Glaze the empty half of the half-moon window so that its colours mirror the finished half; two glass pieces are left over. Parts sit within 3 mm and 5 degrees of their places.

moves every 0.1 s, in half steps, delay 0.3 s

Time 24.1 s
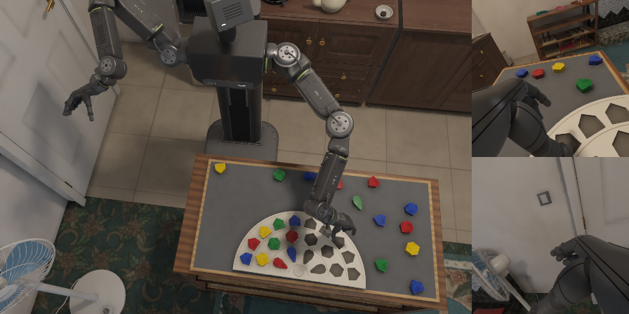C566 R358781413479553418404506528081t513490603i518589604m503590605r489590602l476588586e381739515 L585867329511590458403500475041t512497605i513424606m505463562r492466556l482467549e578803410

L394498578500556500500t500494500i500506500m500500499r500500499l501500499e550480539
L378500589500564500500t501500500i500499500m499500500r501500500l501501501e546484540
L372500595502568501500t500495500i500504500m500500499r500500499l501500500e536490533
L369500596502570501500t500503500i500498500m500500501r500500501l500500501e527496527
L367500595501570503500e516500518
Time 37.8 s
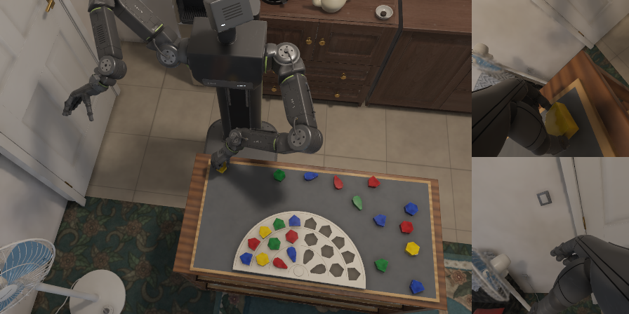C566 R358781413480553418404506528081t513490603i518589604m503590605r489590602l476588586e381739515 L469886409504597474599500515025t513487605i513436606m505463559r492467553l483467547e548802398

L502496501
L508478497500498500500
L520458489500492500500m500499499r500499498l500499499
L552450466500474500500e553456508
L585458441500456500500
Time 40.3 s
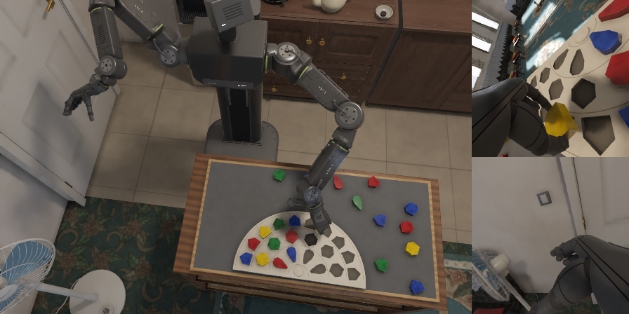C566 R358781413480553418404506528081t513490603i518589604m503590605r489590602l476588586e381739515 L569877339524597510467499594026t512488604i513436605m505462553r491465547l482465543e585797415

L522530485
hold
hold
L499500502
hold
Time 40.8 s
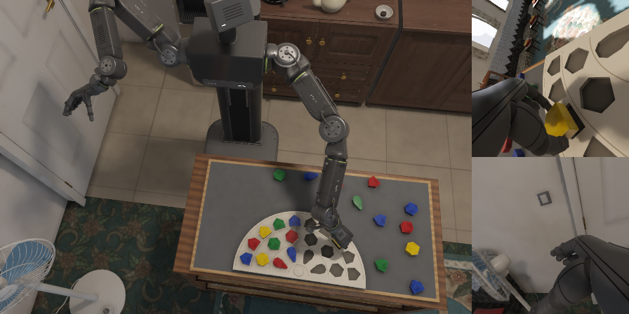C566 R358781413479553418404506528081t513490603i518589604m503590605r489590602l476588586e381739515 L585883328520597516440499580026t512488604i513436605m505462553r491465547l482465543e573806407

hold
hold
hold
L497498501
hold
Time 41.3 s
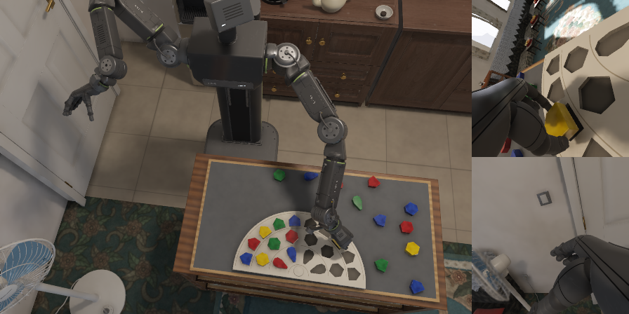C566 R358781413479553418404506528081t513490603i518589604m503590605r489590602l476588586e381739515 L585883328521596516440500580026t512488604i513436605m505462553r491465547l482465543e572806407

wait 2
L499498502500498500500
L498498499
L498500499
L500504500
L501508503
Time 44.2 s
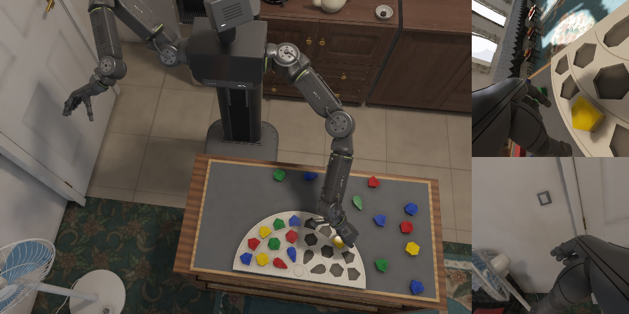C566 R358781413480553418404506528081t513490603i518589604m503590605r489590602l476588586e381739515 L592877331530594515454501589039t512496605i513425606m505464560r492466553l482467548e581801412

L602504562502568486500l501500501
L595514557499564487500r500500501
L585528550498556488500e526512546
L563540536497542492500
L541544522496526494500l500501501
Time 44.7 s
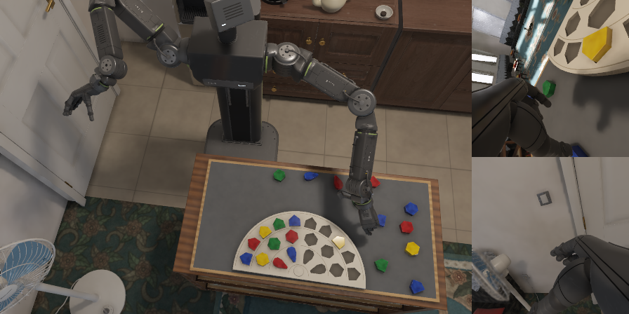C566 R358781413480553418404506528081t513490603i518589604m503590605r489590602l476588586e381739515 L612877342542591501499500600039t512496605i513425606m505464562r492466555l481467549e599797431

L519530511
L507514505
hold
hold
hold
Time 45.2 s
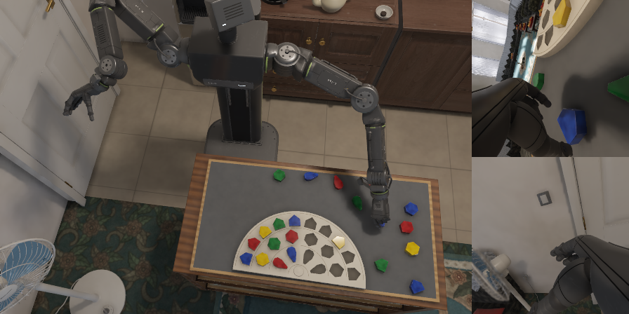C566 R359781413479553418404506528081t513490603i518589604m503590605r489590602l476588586e381739514 L627885350546587484533500595039t512496605i513425606m505464562r492466555l482467550e601800435

hold
Re499498497 L500508500t500496500i500503500e496510498
L500518500e492516492
L499526502i500503500e488522493
L499526502t500496500i500503500e488520493
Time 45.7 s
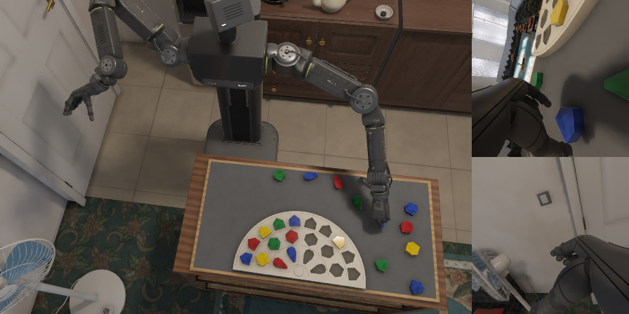C566 R359781413479553418404506528081t513490603i518589604m503590605r489590602l476588586e381739515 L628885350546587484533500594039t512496605i513425606m505464562r492466555l482468550e601800435

Li500503500e492514494
L499506502t500497500i500504500
Lt501496500i500504500
Li500504500
Lt500496500i500505500
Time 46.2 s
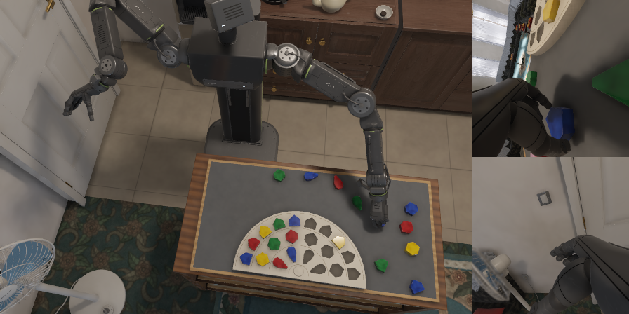C566 R359781413479553418404506528081t513490603i518589604m503590605r489590602l476588586e381740515 L628889350546587484533500594032t512491605i513429606m505464562r492466555l482468550e600804433

Lt500501500i500501500
Lt500496499i500505499l500500499
Lt501491499i501509499m500500498r500500498l501500498
L497488503500502500500t501489499i501510499m500500497
L495466502500504500500t500488499i501511499r500500497l501500498
L480444502500514500500i501511498m500500497l501500498
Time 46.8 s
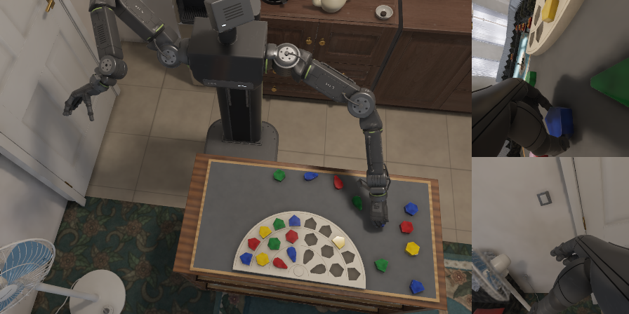C566 R358781413479553418404506528081t513490603i518589604m503590605r489590602l476588586e381740515 L628890350546587484533500594027t513489604i513434606m505464562r492466555l482468550e599804433

L451428503500532500500i501512498r500500498
L420434502500550500500m500500497r500500498l500500498
L397452501500564500500
L384470500499572502500t501488498i501511498m500500497r500500498l500500498
L381484498499576502500
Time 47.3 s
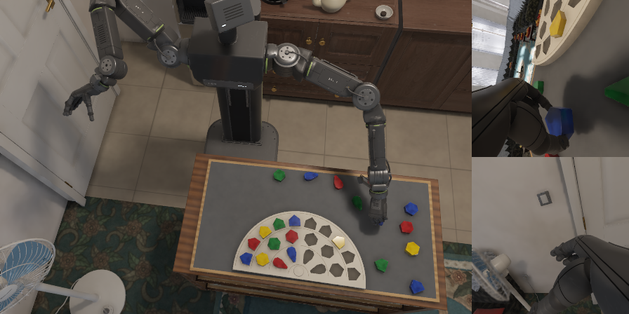C566 R359781413479553418404506528081t513490603i518589604m503590605r489590602l476588586e381740515 L625883350545587481540500592025t512487605i513435605m505464558r492466552l483467547e603800437

L381492498499578502500m500500498r500500498l500499498
L383496497497576501500
L383498499499576502500
L383498499499576502500m500499499r500499499l500499499
L383498497499576502500
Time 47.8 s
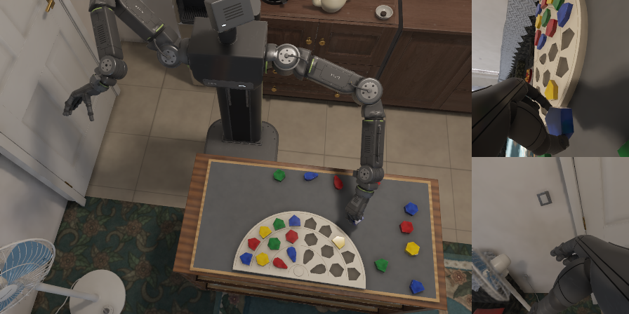C566 R358781413479553418404506528081t513490603i518589604m503590605r489590602l476588586e381740515 L601877349530587462580499561025t513487604i513435605m505464554r492467550l482467544e605801442

L384498495499576502500e465522445
L391504496501572503500e457522438
L399512497502566501500r499499499l500499500
L420524498500552500500
L445536500500536500500
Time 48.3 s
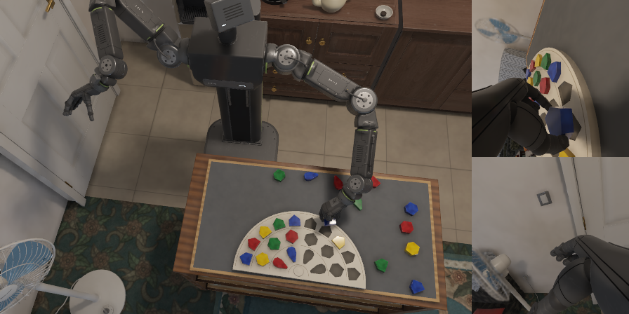C566 R358781413479553418404506528081t513490603i518589604m503590605r489590602l476588586e381739515 L576877347505587451600500509025t513487604i513435605m505463553r492466548l482466543e600806435

L471536502
L488522503500508500500
hold
L499500502
hold
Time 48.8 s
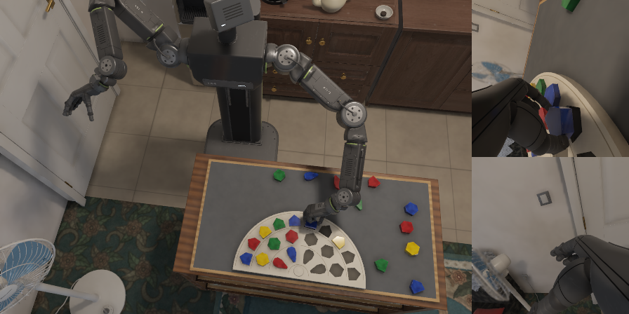C566 R358781413479553418404506528081t513490603i518589604m503590605r489590602l476588586e381739515 L559883347487587453596500472026t513487604i513435605m505463553r491465547l482465543e592812425

hold
L501504503
L503508503498502499500
L503512503
L501510503
L499512502
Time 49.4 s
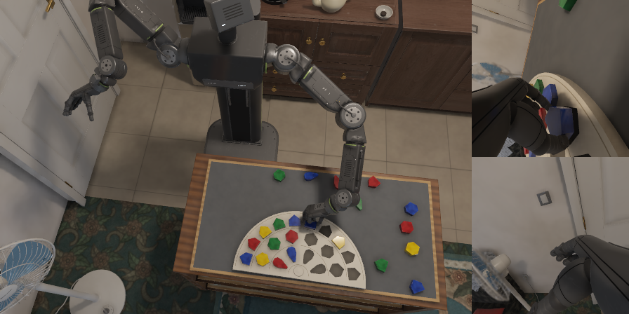C566 R358781413479553418404506528081t513490603i518589604m503590605r489590602l476588586e381739515 L559884347486587453596500472026t513487604i513435605m505463553r491465547l482465543e591813425

L499510502
hold
L499502502
hold
hold
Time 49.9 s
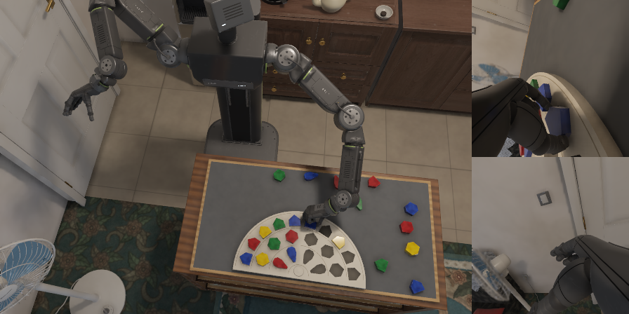C566 R358781413479553418404506528081t513490603i518589604m503590605r489590602l476588586e381739515 L559887347486587453596500471026t513487604i513435605m505463553r491465547l482465543e590815424

L499500502497500501500t500491499i501508499r500499500
L501500503493500501500t500497500i500503500
Lt500501500i500499500r500501500
L501498503495500502500t500501500i500499500r500501500
Lt500502500i500498500
L502494501t500502500i500498500
L501478503t500505500i500495500m500500501r500500501l500501501
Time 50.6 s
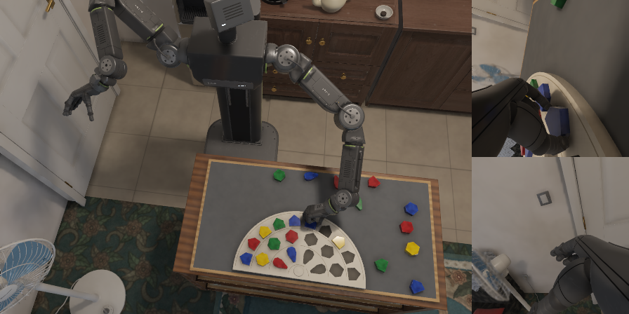C566 R358781413479553418404506528081t513490603i518589604m503590605r489590602l476588586e381739515 L559887347485586450596499471027t512488605i512434605m505463553r491464548l482465543e590815425

L497458507500502500500t500507500i500493500m500501505l500500502
L483446534501508498500m500502506r500501505l500501503
L465444565503518499500t500503500m500501506r500501504l501502503e541456535
L449458598504526500500m500500505l501502504e544458545
L437476619504532500500r500500502e539464545
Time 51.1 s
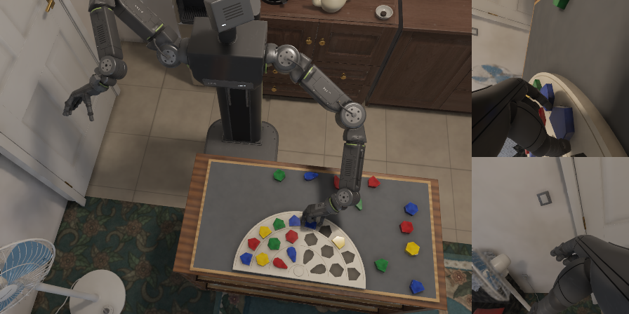C566 R358781413479553418404506528081t513490603i518589604m503590605r489590602l476588586e381739515 L559885347485585450596500471033t512492605i512430605m505463553r491465548l482465543e592814426

L430490631505536498500l500500503e533474545
L428496635507538499500r500500502
L428500635507538499500r500500502
L429504633507538499500
L433514624507534499500
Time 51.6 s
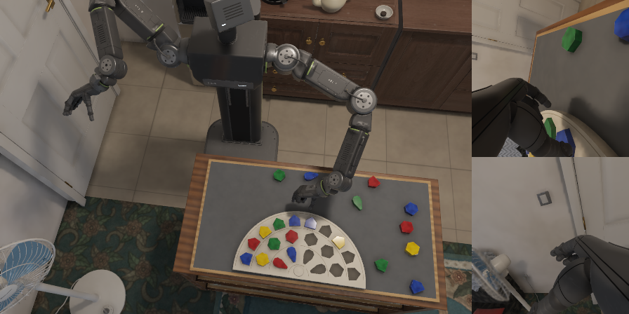C566 R358781413479553418404506528081t513490603i518589604m503590605r489590602l476588586e381739515 L550876364479586454590499457039t512496605i512426605m505464562r492466553l482467548e601805436

L442526608505530498500
L459540580505522498500
L473546552503516499500
L486534527
L495518511
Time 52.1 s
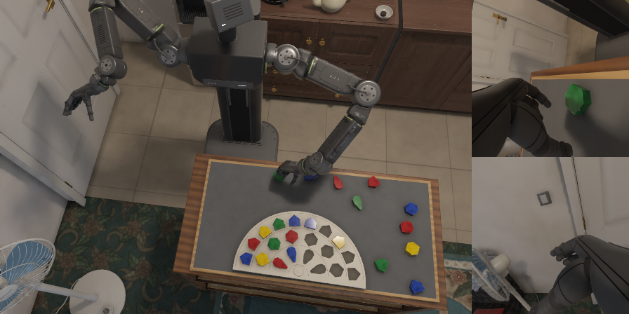C566 R358781413479553418404506528081t513490603i518589604m503590605r489590602l476588586e381739514 L534878394469589465574499433039t512496605i512426605m505464562r492466555l482467550e604804442

hold
hold
hold
L499498502
L499504502t500496500i500504500
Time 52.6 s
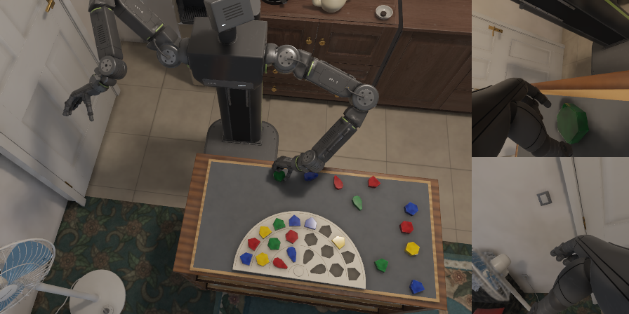C566 R358781413479553418404506528081t513490603i518589604m503590605r489590602l476588586e381739514 L530885400467589468570500428039t512496605i512426605m505464562r492466555l482467550e603807441

L499514502500498500500
L501524503t500496500i500504500
L501528503t500497500i500504500
L501522503t500497500i500505500
L499512502t500497500i500505500
Lt500496500i500505500
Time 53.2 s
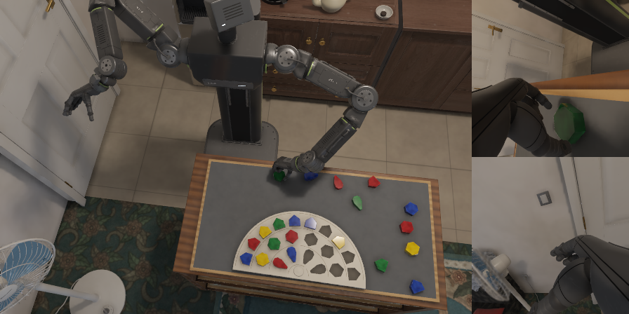C566 R358781413479553418404506528081t513490603i518589604m503590605r489590602l476588586e381739514 L530886400468589468570500429034t512493605i512429605m505464562r492466555l482467550e602808440

Lt500501500i500502500
Lt501496500i501504500
Lt501491499i501509499m500500498r500500498l500500498
L502496501t501488499i501510498m500500497l501500498
L503476499500498500500t501488499i501511498r500500497
L505454493500492500500t501488499i501512498m500500497l501499498
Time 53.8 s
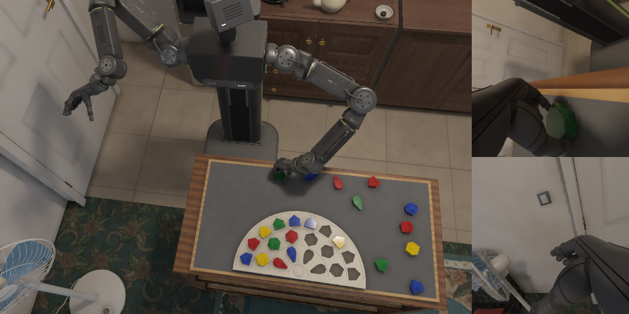C566 R358781413479553418404506528081t513490603i518589604m503590605r489590602l476588586e381739514 L530890400468589468570500429028t512490605i513435606m505464562r492466555l482467550e602809440

L515434470500476500500i501511498m500500497r500500498
L529430443500456500500r500500498l500500498
L541446420500438500500m500500497r500500498l500500498
L548466405500428500500e507480509
L550484400500424500500m500500498r500500498l500500498e501486498
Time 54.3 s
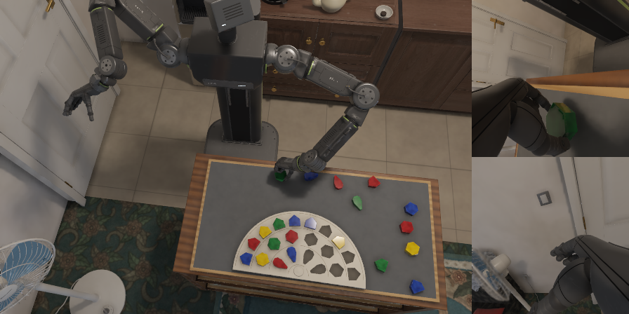C566 R358781413479553418404506528081t513490603i518589604m503590605r489590602l476588586e381739515 L531884398470589467574500432027t513489605i512436605m505464558r492466552l483466547e603806442

L551492398497422501500
L551498398498422499500t500488498m500499498r500499498l500499498
L551500398498422499500
L550498395498422499500
L550498395498422499500
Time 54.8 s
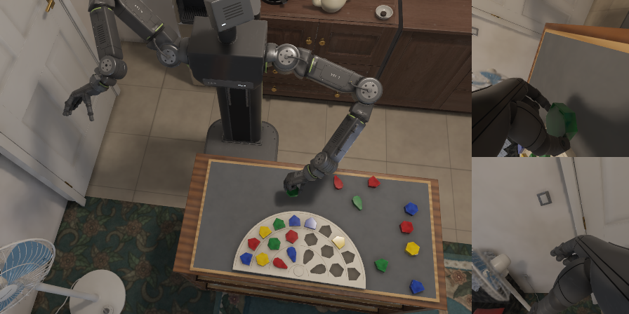C566 R358781413479553418404506528081t513490603i518589604m503590605r489590602l476588586e381739514 L542877378490590457597500477027t513489605i512436605m505464554r492466549l482466544e605802443

L549498393498422499500m500499500r500499499
L549496393496422500500
L550496391496422498500
L552496392496422498500
L552498392496422498500e447532436
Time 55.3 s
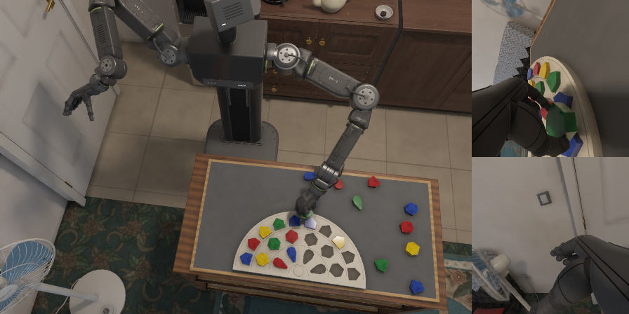C566 R358781413479553418404506528081t513490603i518589604m503590605r489590602l476588586e381739514 L555877353518590460592499540028t513489604i512436605m505462553r492465547l482465543e602803437

L552498392496422498500e438528432
L548506399496426498500
L544514410499434497500
L530530437499452497500
L519538462499470497500
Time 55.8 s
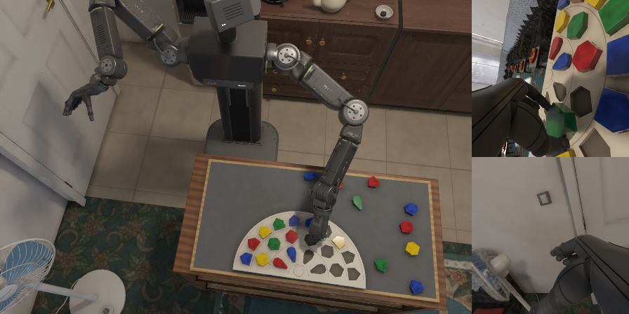C566 R358781413479553418404506528081t513490603i518589604m503590605r489590602l476588586e381739515 L567877330537590475555500583028t513489604i512436605m505462553r492465547l482465543e592808425

L509532484
hold
hold
hold
hold
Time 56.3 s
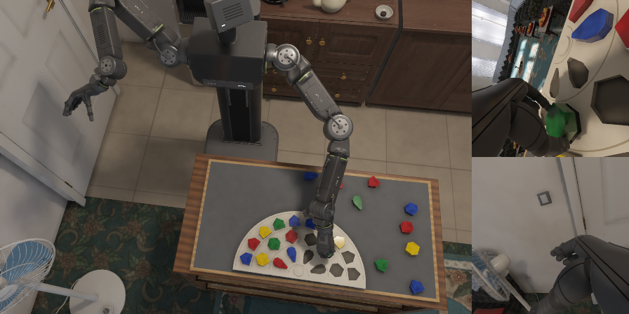C566 R358781413479553418404506528081t513490603i518589604m503590605r489590602l476588586e381739515 L572883319543589487530500595028t513489604i512436605m505462553r492465547l482465543e579814414

L500500500
L503500499499502502500
L502502501
L502506501
L499508502
L499510502
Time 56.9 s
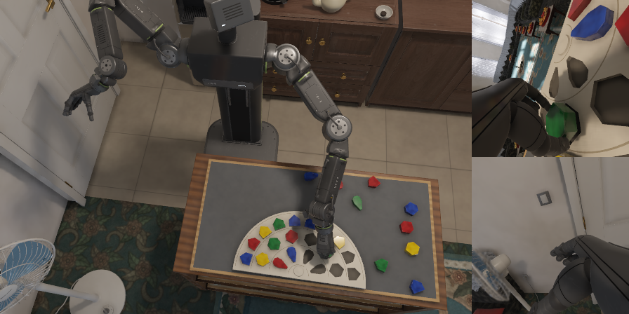C566 R358781413479553418404506528081t513490603i518589604m503590605r489590602l476588586e381739515 L572884319543589486530500595028t513489604i512436605m505462553r492465547l482465543e578815414

L501510503
L501510503
hold
L499502502
hold
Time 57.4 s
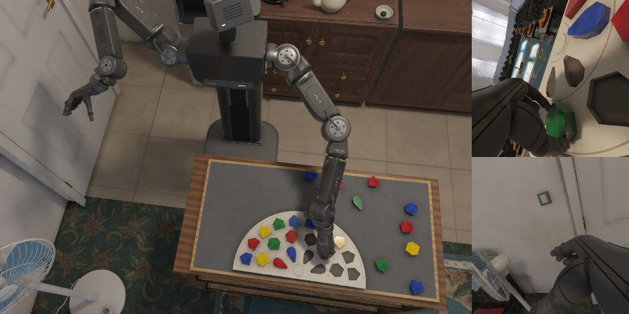C566 R358781413479553418404506528081t513490603i518589604m503590605r489590602l476588586e381739515 L572886318542589486531500595028t513489604i512436605m505462553r492465547l482465543e577816413

hold
L499500502499500497500t500491499i501509499r500499500
L499500502498500495500t500497500i500503500r500499500
L499500502498500495500t500501500i500499500r500501500
Lt500501500i500499500r500501500
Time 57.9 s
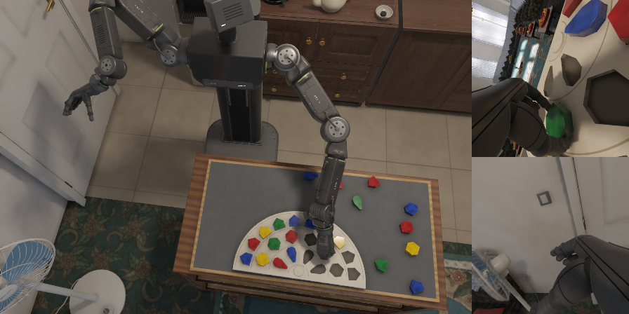C566 R358781413479553418404506528081t513490603i518589604m503590605r489590602l476588586e381739515 L573887318543589486531500595028t512489604i512436605m505462553r492465547l482465543e577817413

L501498503t500502500i500498500
L500492504t500502500i500498500
L500474504t500504500i500496500
L499456513500498500500t500502500
L496444544501494503500i500497500m500501504r500500503l500500502
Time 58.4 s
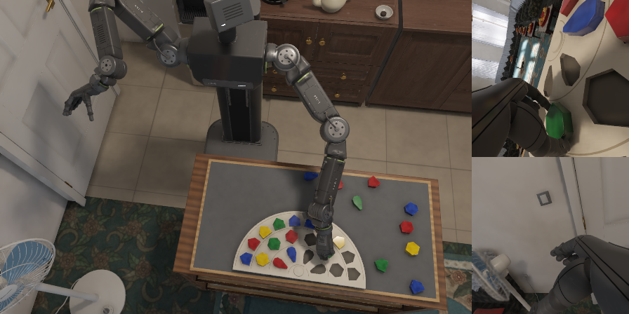C566 R358781413479553418404506528081t513490603i518589604m503590605r489590602l476588586e381739515 L573887318545588485531500595031t512491604i512433605m505462553r492465547l482465543e576817413

L489446585502488505500m500502506r500501503l500501503
L484462622502482510500m500501506r500501506l500502505e583468569
L483478645503478512500m500500505l500501503
L480490657504476515500m500500504l500500503
L478496661504476515500r500500503l501500502
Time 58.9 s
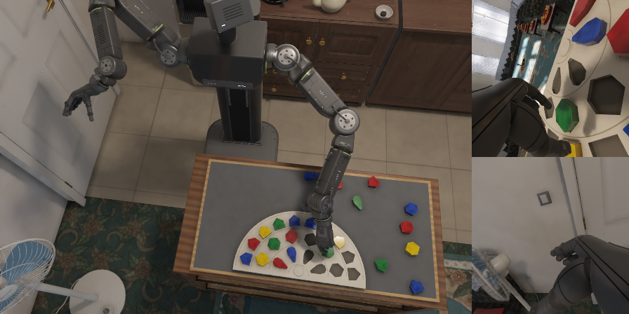C566 R358781413480553418404506528081t513490603i518589604m503590605r489590602l476588586e381739515 L572879325544589487528500596035t512494604i512429605m505463556r492465549l482466545e585813418

L478498661504476515500l501500502
L478500661504476515500
L480500661503476514500
L478502661503478514500
L480514651503478514500
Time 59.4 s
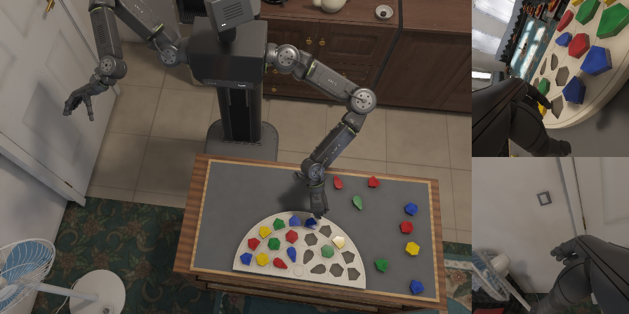C566 R358781413479553418404506528081t513490603i518589604m503590605r489590602l476588586e381739515 L567876360536593495510501599035t512494604i512429605m505464562r492466555l482467550e600807436

L483528634503480512500
L487542599502486510500
L492548564502490505500
L496538533
L498520514
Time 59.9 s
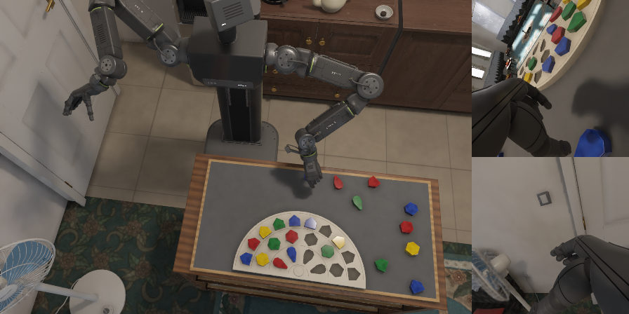C566 R358781413479553418404506528081t513490603i518589604m503590605r489590602l476588586e381739514 L562879392527596501494501600035t512494604i512429605m505464562r492466556l482467550e607803450

hold
hold
hold
L499510502500496500500t500494500i500505500
L499522502499494502500
L499528502500494500500i500505500
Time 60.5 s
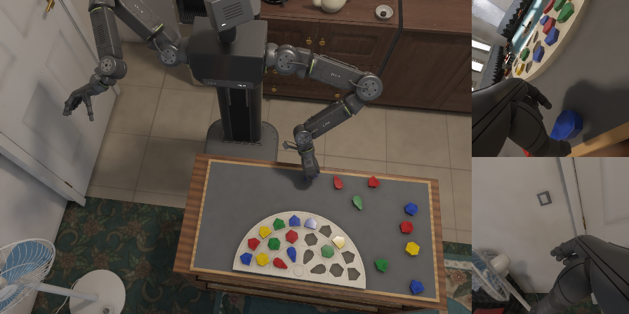C566 R358781413479553418404506528081t513490603i518589604m503590605r489590602l476588586e381739514 L561885398525597502491500600035t512494604i512429605m505464562r492466556l482467550e607804451

L499526502t500496500i500505500e493512486
L501518503t500496500i500505500
L499508502i500505500
Lt500496500i500505500
Lt500496500i500505500
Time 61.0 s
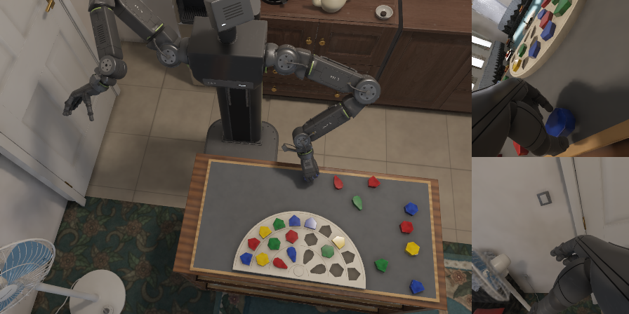C566 R358781413479553418404506528081t513490603i518589604m503590605r489590602l476588586e381739514 L561889398525597503488500599025t512487604i512436605m505464562r492466556l482467550e606807449

Lt500496500i500506500
Lt501498499i501504499
L502492501t501493499i501508498m500500498r500500498l500500499
L502478501t501489498i502510497m500500497l500500498
L499462502r500500497
L499448502t500488498i501510498m500500497l500500498
